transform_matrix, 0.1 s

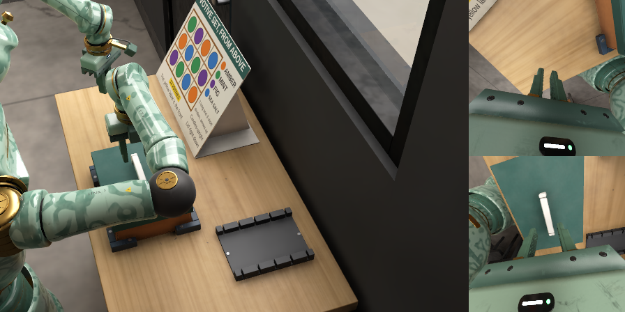R 448 -64 175, 0 0 -100, 99 -15 0, 40. L 479 235 144, 0 0 -100, -80 -60 0, 14. Base. Camera 132 -1102 1258, 34 61 -71, 88 -47 2
right matrix: 0.146 0.989 -0.004 0.448 0.989 -0.146 0.003 -0.064 0.002 -0.005 -1.000 0.175; gripper: 0.040
left matrix: 0.599 -0.801 0.000 0.479 -0.801 -0.599 -0.003 0.235 0.002 0.002 -1.000 0.144; gripper: 0.014
base: 0.000 0.000 0.000

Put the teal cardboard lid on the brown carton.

right matrix: 0.144 0.990 0.000 0.434 0.989 -0.144 0.007 -0.082 0.007 -0.001 -1.000 0.205
left matrix: 0.599 -0.801 0.000 0.479 -0.801 -0.599 -0.003 0.234 0.002 0.002 -1.000 0.144
